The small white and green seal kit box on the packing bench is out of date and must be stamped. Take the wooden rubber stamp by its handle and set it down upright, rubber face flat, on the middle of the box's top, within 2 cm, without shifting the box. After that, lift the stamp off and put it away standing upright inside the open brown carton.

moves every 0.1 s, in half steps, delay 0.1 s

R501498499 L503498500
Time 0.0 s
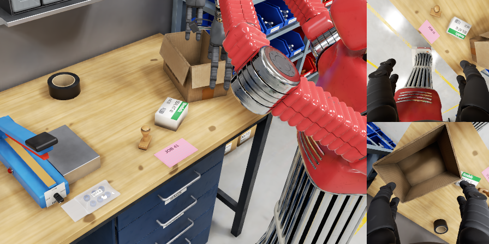C539 R521669588500600500498500400126t518426647i518574647m482574647r482426647e598625611 L534650489500600500502500600126t518574647i518426647m482426647r482574647e544604409

R498498489500502500500t500504500i500496500m500496500r500504500 L506498495
R490498471500506500500t500507500i500493500m500493500r500507500 L511498485
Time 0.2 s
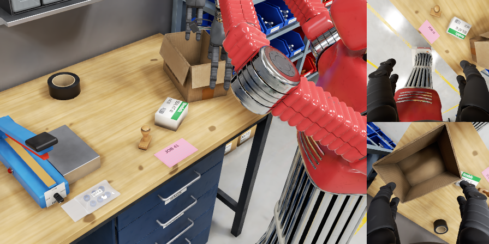C539 R521669588500600500497500400126t518426647i518574647m482574647r482426647e598625611 L534650489500600500502500600126t518574647i518426647m482426647r482574647e544604409

R481498450500510500500t500510500i500490500m500490500r500510500 L517496474
R475500431500512500500t500510500i500490500m500490500r500510500 L523496466
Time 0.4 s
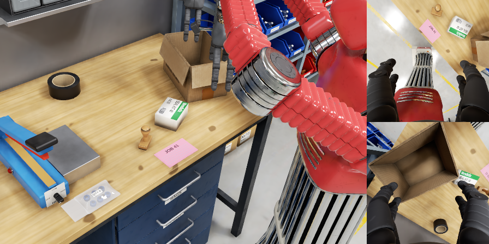C539 R518669582500600500493500400117t518433647i518566647m482566647r482433647e595623609 L536650486500600500502500600126t518574647i518426647m482426647r482574647e544604405

R469504418500514500500t500509500i500490500m500490500r500510500 L527498462
R465508408499516501500t500507500i500489500m500489500r500511500e448468463 L530498456
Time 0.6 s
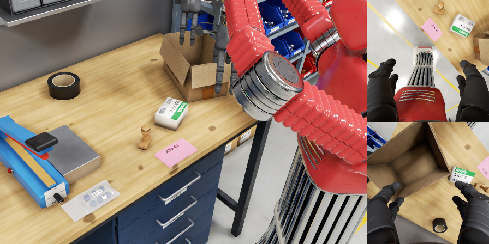C539 R516670576501600500490500401108t518438647i518562647m482562647r482438647e592621608 L538650483500600500502500600126t518574647i518426647m482426647r482574647e544604403

R462512405500518503500t500505500i500489500m500489500r500511500 L529498458
R464514403500518500500t500505500i500489500m500489500r500511500 L526496463
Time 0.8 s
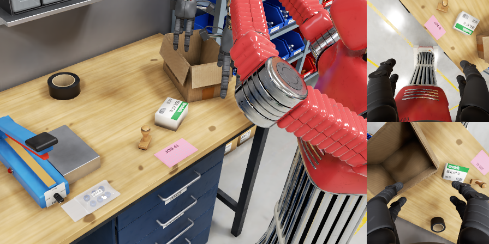C539 R512671566500600500483500401097t518443647i518555647m482555647r482445647e586618604 L541650478500600500502500600126t518574647i518426647m482426647r482574647e545604398

R463518406500518500500t500506500i500489500m500489500r500511500 L521496473
R463520406499518501500t500507500i500489500m500489500r500511500 L517498480
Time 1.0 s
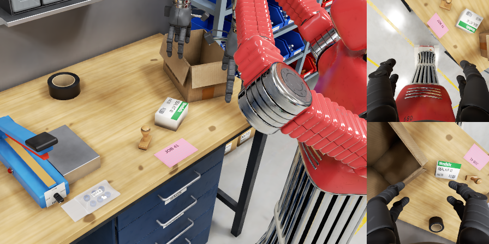C539 R507673555501600501476501403087t518446647i518549647m482549647r482451647e579615598 L543650474500600500502500600126t518574647i518426647m482426647r482574647e546604394

R465522408499518501500t500508500i500489500m500489500r500511500 L509498486
R465526408499518501500t500509500i500489500m500489500r500511500e445486439
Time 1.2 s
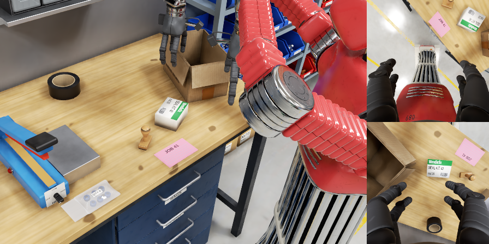C539 R503676545501600501470501405076t518450647i518542647m482542647r482458647e572613592 L545650472500600500502500600126t518574647i518426647m482426647r482574647e546604392

R463530406499518501500t500509500i500495500m500495500r500505500
R463532409499516501500t500509500i500495500m500495500r500505500
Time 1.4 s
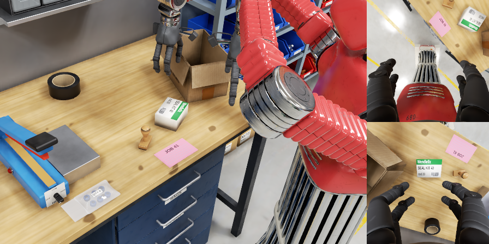C539 R498680532501600500462501408062t518457647i518535647m482535647r482465647e562611582 L545650472500600500502500600126t518574647i518426647m482426647r482574647e546604391

R465536408499518501500t500509500i500497500m500497500r500503500
R467538413500518503500t500505500
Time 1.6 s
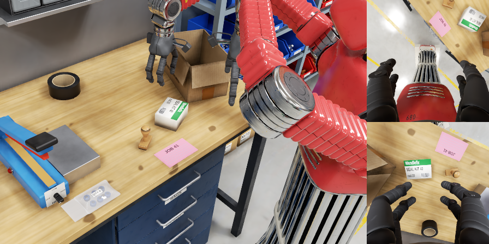C539 R494684522501600500455500411055t518463647i518534647m482534647r482466647e556612574 L545650472500600500502500600126t518574647i518426647m482426647r482574647e546604391

R467544416500516503500t500505500
R469550418499518501500t500503499i500494499m500494499r500506499
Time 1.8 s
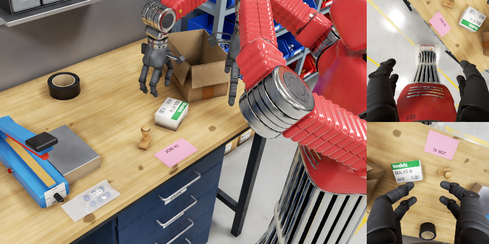C539 R491688515500600500451501413052t518465647i518533647m482533647r482467647e553613570 L545650472500600500502500600126t518574647i518426647m482426647r482574647e546604391

R474554429499516501500t500508498i500487497m500487497r500513497
R479556444499514501500t500501500i500500499m500500499r500500499e472512436
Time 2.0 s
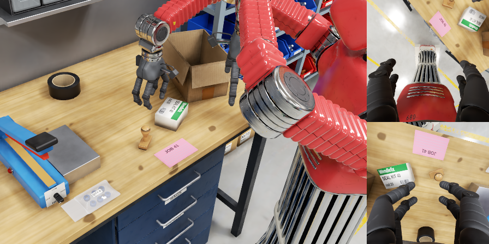C539 R487694506500600500445500416047t518467647i518530647m482530647r482470647e548616562 L545650472500600500502500600126t518574647i518426647m482426647r482574647e546604391

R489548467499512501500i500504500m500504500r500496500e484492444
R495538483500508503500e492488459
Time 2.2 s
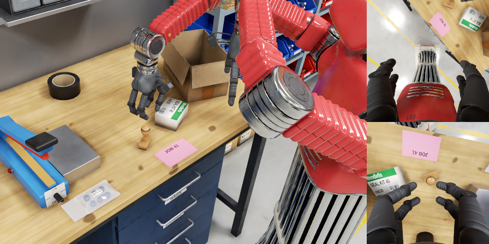C539 R485701501501600500440500420044t518469646i518529646m482529646r482471646e544617552 L544650472500600500502500600126t518574647i518426647m482426647r482574647e546604391

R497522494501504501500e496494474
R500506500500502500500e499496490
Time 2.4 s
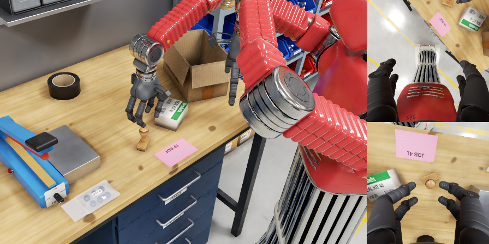C539 R484704500500600500439500421047t518468647i518531646m482531646r482469646e544617550 L545650472500600500502500600126t518574647i518426647m482426647r482574647e546604391

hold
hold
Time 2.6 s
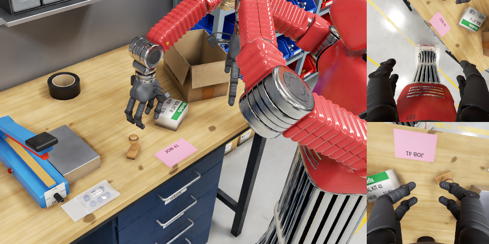C539 R484705500500600500439500421048t518468647i518532646m482532646r482468646e543616549 L544650472500600500502500600126t518574647i518426647m482426647r482574647e546604391

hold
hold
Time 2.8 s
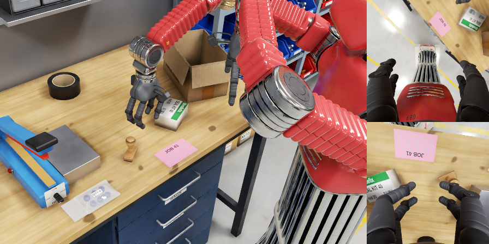C539 R484705500500600500439500421048t518468647i518532646m482532646r482468646e544616549 L545650472500600500502500600126t518574647i518426647m482426647r482574647e546604391

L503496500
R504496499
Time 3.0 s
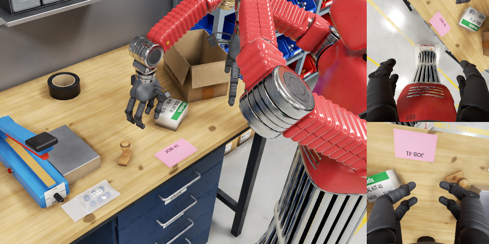C539 R484705500500600500439500421048t518468647i518532646m482532646r482468646e544616549 L545650472500600500502500600126t518574647i518426647m482426647r482574647e546604391

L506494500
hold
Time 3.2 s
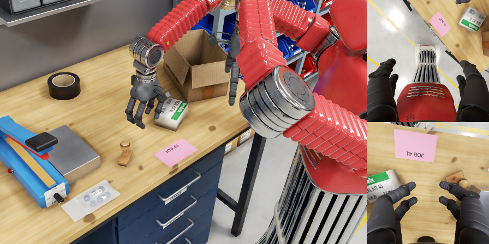C539 R485704500500600500439500421048t518468647i518532646m482532646r482468646e544616549 L545650472500600500502500600126t518574647i518426647m482426647r482574647e546604391

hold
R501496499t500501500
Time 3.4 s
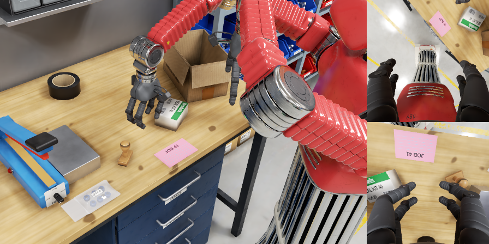C539 R485704500500600500439500421048t518468647i518532646m482532646r482468646e544616549 L545649472500600500502500600126t518574647i518426647m482426647r482574647e546603391

R495492491i500499500m500499500r500501500
R487488480t500506499i500492499m500492499r500508499
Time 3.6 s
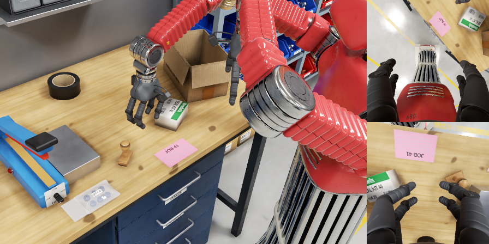C539 R484704500500600500439500421047t518468647i518532646m482532646r482468646e544616549 L545649472500600500502500600126t518574647i518426647m482426647r482574647e546603391

R480490466t500501500i500499501m500499501r500501501 L501498499
R475492458t500504499i500496500m500496500r500504500
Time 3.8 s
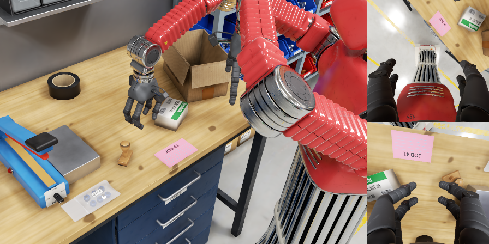C539 R482703496500600500439500421040t518472646i518528646m482528646r482472646e542617544 L545649472500600500502500600126t518574647i518426647m482426647r482574647e546603391

R470492452t500498500i500502501m500502501r500498501
R464494449t500499500
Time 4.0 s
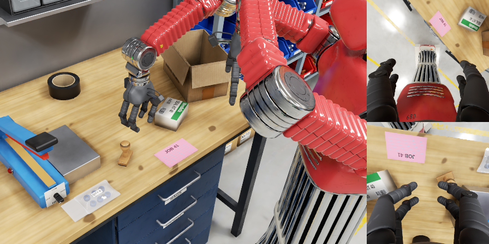C539 R479703492500600500439500421040t518472646i518528646m482528646r482472646e541618542 L545649472500600500502500600126t518574647i518426647m482426647r482574647e546603391

R468498453
R475502461
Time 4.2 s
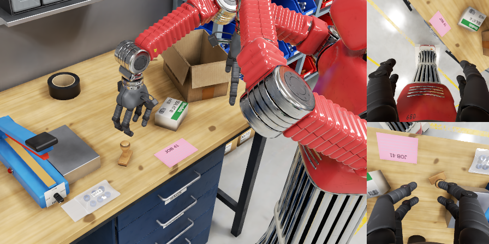C539 R475702486501600500439500421042t518471646i518529647m482529647r482471647e539622535 L545649472500600500502500600126t518574647i518426647m482426647r482574647e546603391

R483506472i500501500m500501500r500499500
R490508483
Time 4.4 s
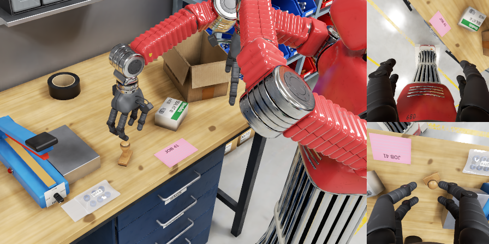C539 R472703482501600500439500421043t518470646i518529647m482529647r482471647e538625529 L545649472500600500502500600126t518574647i518426647m482426647r482574647e546603391

R495502491
R500500497
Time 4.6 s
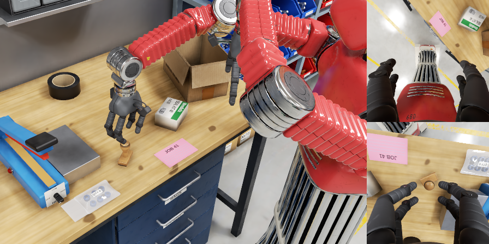C539 R471704481500600500439500421043t518470646i518530647m482530647r482470647e538628526 L545649472500600500502500600126t518574647i518426647m482426647r482574647e546603391

hold
hold
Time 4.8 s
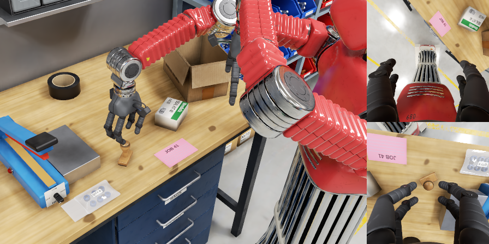C539 R471704481500600500439500421044t518470646i518530647m482530647r482470647e538628526 L545649472500600500502500600126t518574647i518426647m482426647r482574647e546603391

R500514500t500501500i500498500m500498500r500502500
R499534501t500502500i500496499m500496499r500504499
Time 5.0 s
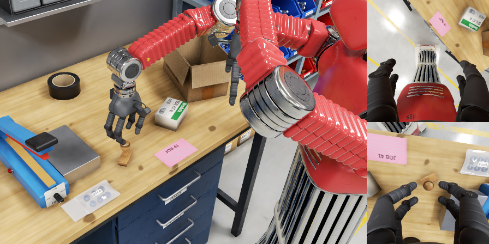C539 R471706481500600500439500421043t518471646i518530647m482530647r482470647e538628525 L545649472500600500502500600126t518574647i518426647m482426647r482574647e546603391

R500544500t500509498i500485496m500485496r500514496
R500544500t500502500i500498500m500498500r500502500
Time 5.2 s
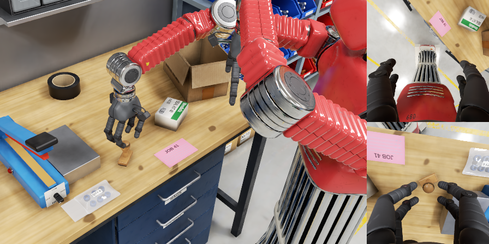C539 R471709481500600500439500421040t518472646i518527646m482527646r482473646e537630525 L545649472500600500502500600126t518574647i518426647m482426647r482574647e546603391

R503534500t500506498i500491498m500491498r500509498
R503522500t500497501i500506502m500506502r500494502
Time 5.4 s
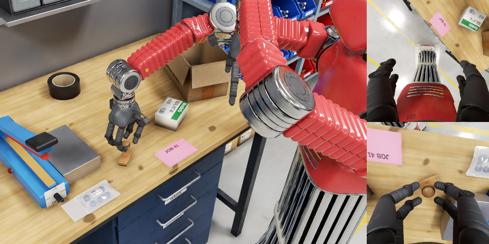C539 R471715481500600500439500421030t518476646i518522645m482522645r482478645e537633525 L545649472500600500502500600126t518574647i518426647m482426647r482574647e546603391

hold
hold
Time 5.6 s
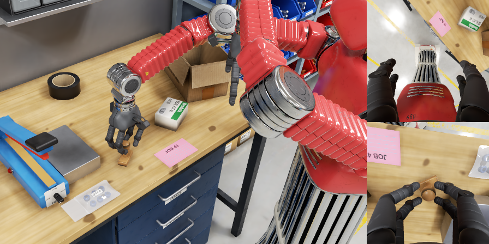C539 R471717481500600500439500421030t518476646i518522646m482522646r482478646e536634525 L545649472500600500502500600126t518574647i518426647m482426647r482574647e546603391

hold
R503498500
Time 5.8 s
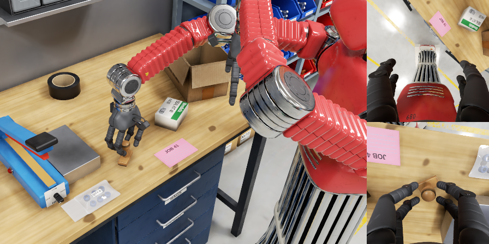C539 R471717481500600500439500421037t518474646i518526647m482526647r482474646e536635525 L545649472500600500502500600126t518574647i518426647m482426647r482574647e546603391

Rt500501500i500498500m500498500r500502500
Rt500504500i500495500m500495500r500505500
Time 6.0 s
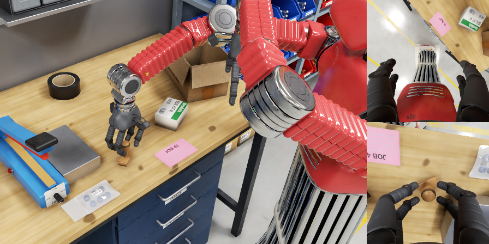C539 R471717481500600500439500421037t518473646i518526647m482526647r482473647e536634525 L545649472500600500502500600126t518574647i518426647m482426647r482574647e546603391

hold
Rt500504500i500495500m500495500r500505500
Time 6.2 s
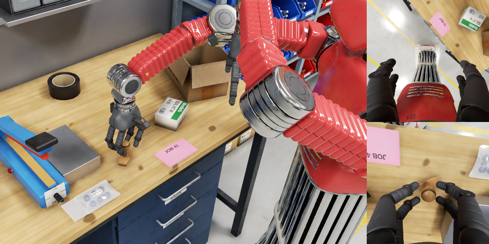C539 R471717481500600500439500421030t518477646i518523647m482523647r482477647e536634525 L545649472500600500502500600126t518574647i518426647m482426647r482574647e546603391

Rt500504500i500495500m500495500r500505500
Rt500504500i500495500m500495500r500505500
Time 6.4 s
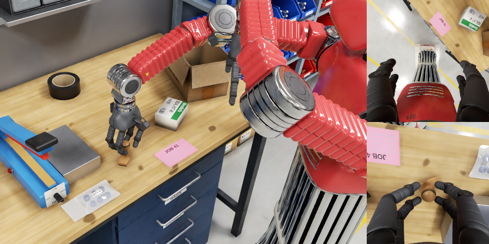C539 R471717481500600500439500421027t518478646i518521647m482521647r482478647e536634525 L545649472500600500502500600126t518574647i518426647m482426647r482574647e546603391

Rt500504500i500495500m500495500r500505500
Rt500504500i500495500m500495500r500505500
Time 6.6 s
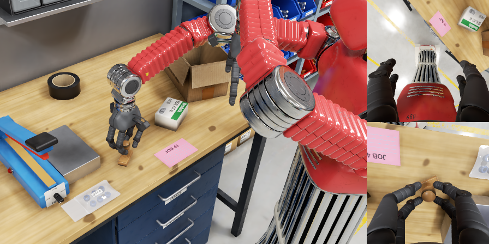C539 R471717481500600500439500421022t518481646i518518647m482518647r482481647e536634525 L545649472500600500502500600126t518574647i518426647m482426647r482574647e546603391

Rt500504500i500495500m500495500r500505500
Rt500504500i500495500m500495500r500505500
